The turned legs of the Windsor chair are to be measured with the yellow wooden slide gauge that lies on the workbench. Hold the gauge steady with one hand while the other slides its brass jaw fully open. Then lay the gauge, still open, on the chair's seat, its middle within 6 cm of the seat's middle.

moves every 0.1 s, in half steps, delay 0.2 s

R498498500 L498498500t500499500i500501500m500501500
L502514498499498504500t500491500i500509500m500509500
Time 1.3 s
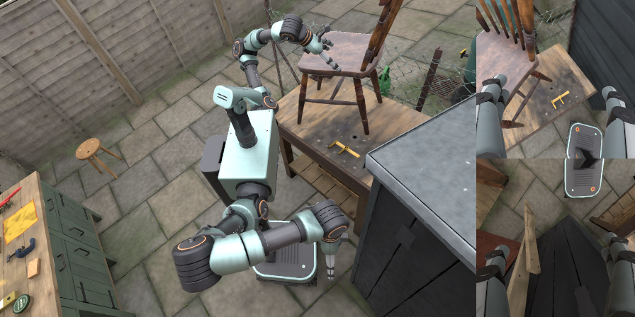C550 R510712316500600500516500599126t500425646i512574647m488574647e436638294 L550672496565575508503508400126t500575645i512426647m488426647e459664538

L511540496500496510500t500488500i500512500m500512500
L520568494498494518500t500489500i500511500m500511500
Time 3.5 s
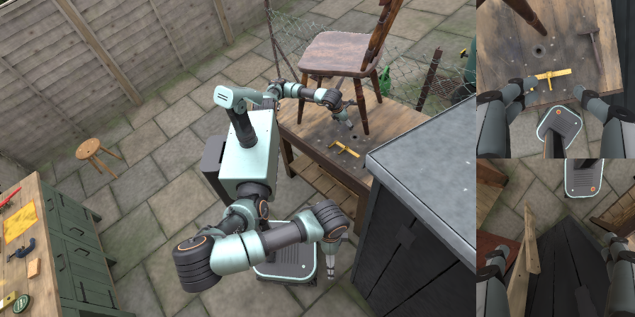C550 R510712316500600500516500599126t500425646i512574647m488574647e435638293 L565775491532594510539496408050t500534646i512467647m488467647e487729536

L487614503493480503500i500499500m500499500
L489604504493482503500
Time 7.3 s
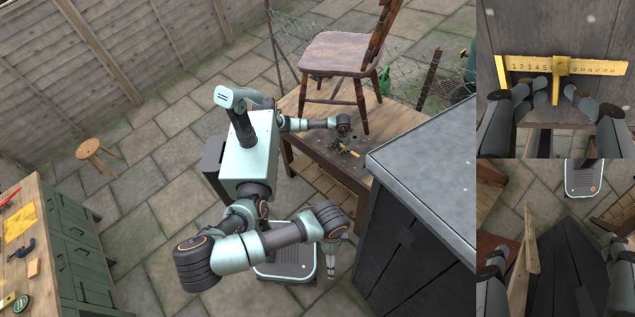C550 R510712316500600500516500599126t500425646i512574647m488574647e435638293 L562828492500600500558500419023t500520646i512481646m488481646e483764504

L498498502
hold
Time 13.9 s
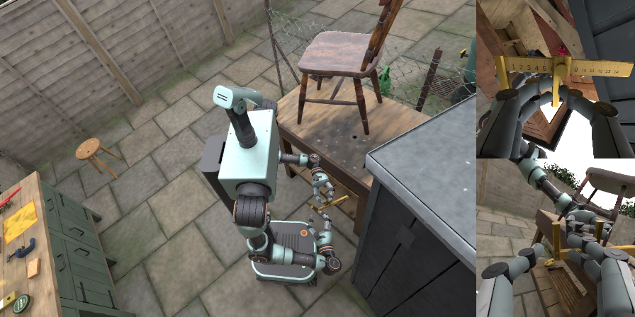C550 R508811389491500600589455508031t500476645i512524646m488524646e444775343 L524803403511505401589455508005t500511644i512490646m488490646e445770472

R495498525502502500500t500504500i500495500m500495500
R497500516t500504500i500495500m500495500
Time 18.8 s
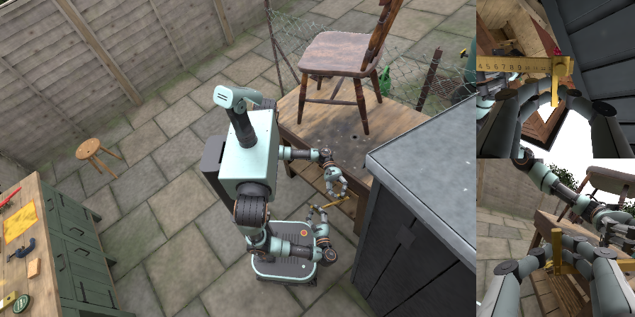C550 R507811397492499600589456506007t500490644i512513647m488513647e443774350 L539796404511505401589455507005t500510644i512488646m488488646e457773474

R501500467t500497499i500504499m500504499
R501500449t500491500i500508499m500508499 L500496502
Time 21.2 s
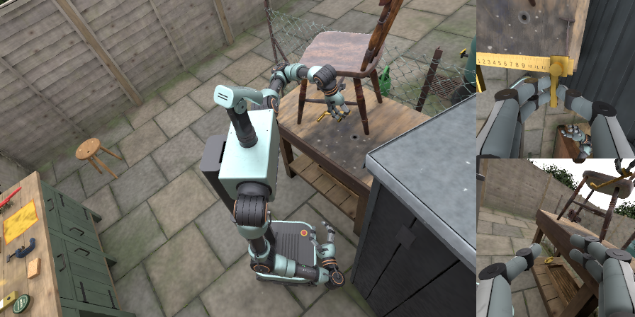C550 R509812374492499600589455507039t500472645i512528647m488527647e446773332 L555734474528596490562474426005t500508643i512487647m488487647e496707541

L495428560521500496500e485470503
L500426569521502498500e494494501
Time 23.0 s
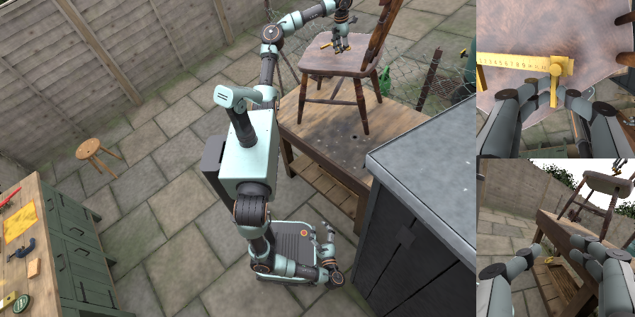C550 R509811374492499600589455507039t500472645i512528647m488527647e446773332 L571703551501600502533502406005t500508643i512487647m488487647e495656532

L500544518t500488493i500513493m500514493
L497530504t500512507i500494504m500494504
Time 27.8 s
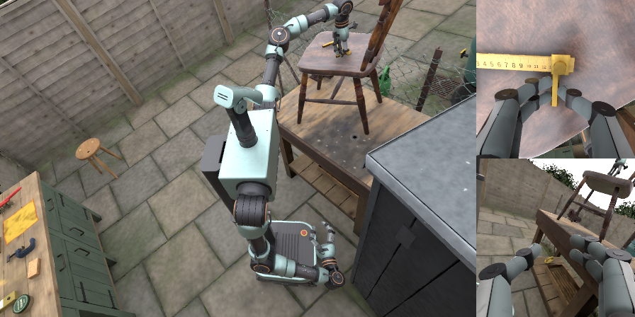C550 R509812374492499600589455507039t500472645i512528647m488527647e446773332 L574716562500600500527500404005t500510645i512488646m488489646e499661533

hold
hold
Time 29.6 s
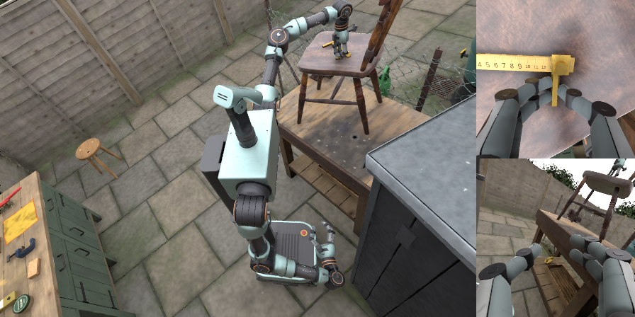C550 R509812374492499600589455507039t500472645i512528647m488527647e446773332 L573719562500600500528500404005t500510645i512488646m488489646e498663534

hold
hold
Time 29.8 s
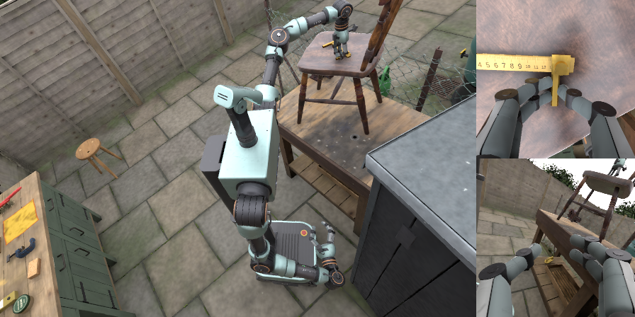C550 R509812374492499600589456507039t500472645i512528647m488527647e446773332 L573719562500600500527500404005t500510645i512489646m488489646e498663534

hold
Lt500487494i500511496m500512496
L496494497t500501500i500501500m500501500
L496490497t500501500i500499500m500499500
L496484497t500502500i500497500m500497500
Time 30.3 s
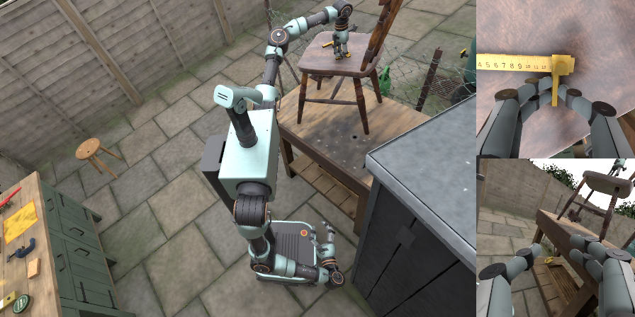C550 R509811374492499600589455507039t500472645i512528647m488527647e446773332 L573719562500600500528500404005t500511645i512488646m488489646e498663534

L496466497502500498500t500502499i500496499m500496499
L496444497505500495500t500508500i500492500m500492500
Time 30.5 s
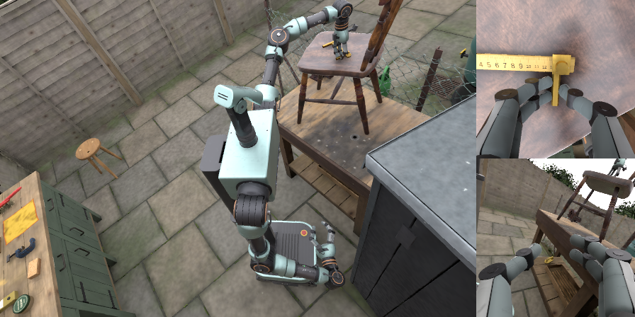C550 R509812374492499600589456507039t500472645i512528647m488527647e446773332 L573718562500600500528500404008t500513646i512488647m488488647e498662534

L495426497513500486500t500517500i500484500m500484500
L493422496519500479500t500520500i500481500m500481500
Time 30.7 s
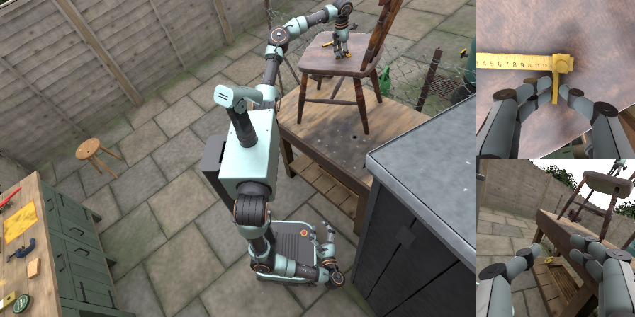C550 R509812374492499600589456507039t500472645i512528647m488527647e446773332 L573716562500600500528500404011t500514645i512486646m488486647e498661533

L491424496524500472500t500515500i500486500
L491434496527500471500
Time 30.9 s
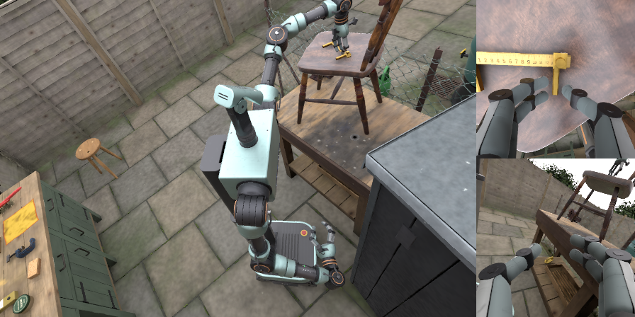C550 R509812374492499600589456507039t500472645i512528647m488527647e446773332 L574709562504600504528503404023t500520646i512480646m488480647e496659533

L495450495524500474500
L497464495518500481500
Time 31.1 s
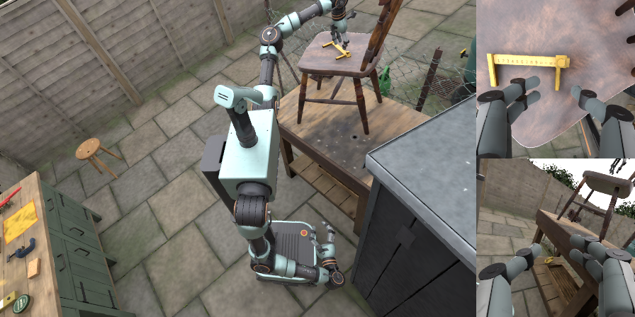C550 R509812374492499600589456507039t500472645i512528647m488527647e446773332 L573702562511599510528507404042t500530646i512471646m488471647e489660536

L499476496513500486500
L498484498508500491500
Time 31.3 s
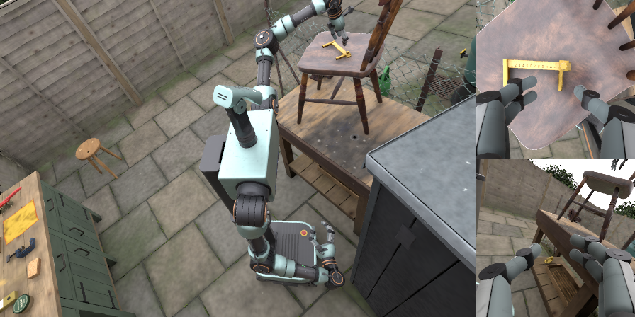C550 R509811374492499600589455507039t500472645i512528647m488527647e446773332 L573695562523595522529514405052t500535645i512467646m488466646e484664539

hold
hold
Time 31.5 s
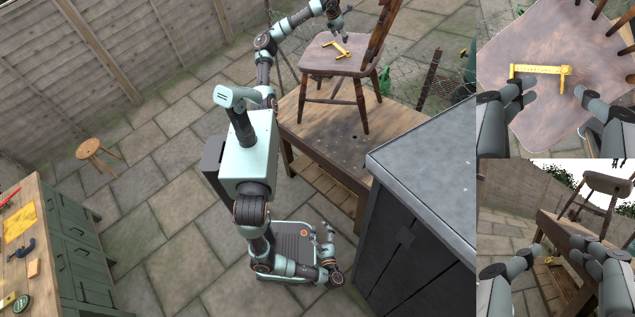C550 R509811374492499600589455507039t500472645i512528647m488527647e446773332 L573692561529592527530518406052t500535645i512466646m488466646e483668540

hold
hold
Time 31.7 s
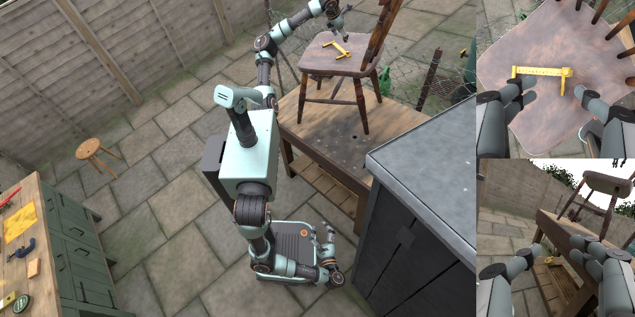C550 R509812374492499600589456507039t500472645i512528647m488527647e446773332 L573691562530591528530519407052t500535645i512466646m488466646e483669541

hold
hold
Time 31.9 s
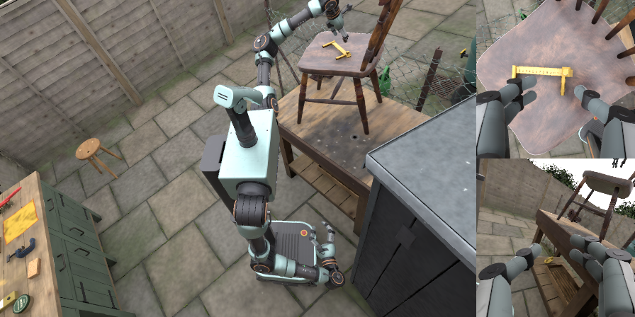C550 R509811374492499600589455507039t500472645i512528647m488527647e446773332 L573691562530591528530519407052t500535645i512466646m488466646e483669541

hold
hold
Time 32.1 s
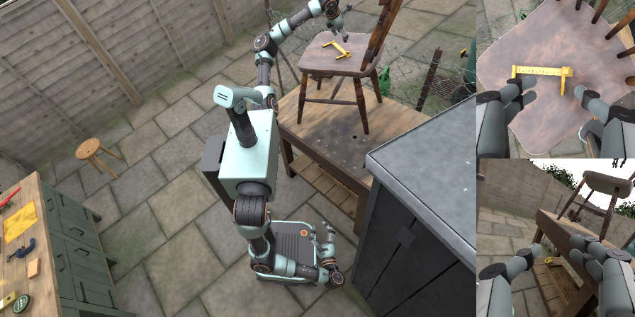C550 R509811374492499600589455507039t500472645i512528647m488527647e446773332 L573691562530591528530519407052t500535645i512466646m488466646e483669541

hold
hold
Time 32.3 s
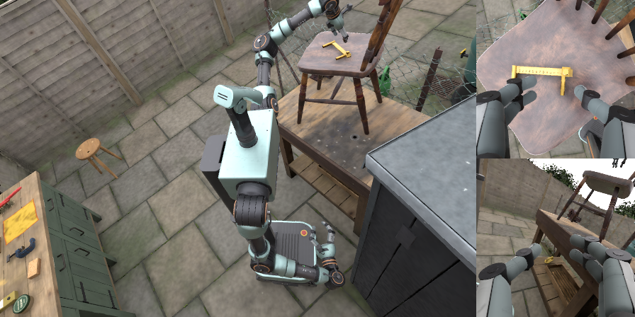C550 R509812374492499600589456507039t500472645i512528647m488527647e446773332 L573691562530591528530519407052t500535645i512466646m488466646e483669541

hold
hold
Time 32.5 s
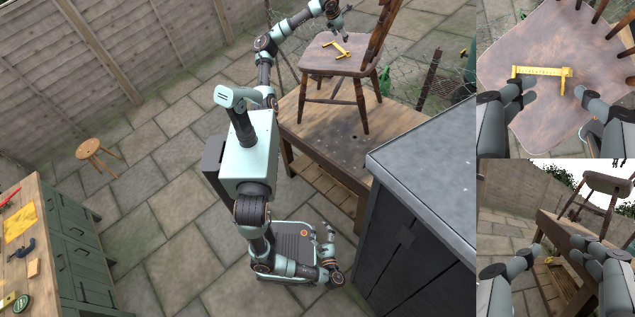C550 R509812374492499600589456507039t500472645i512528647m488527647e446773332 L573691562530591528530519407052t500535645i512466646m488466646e483669541

done
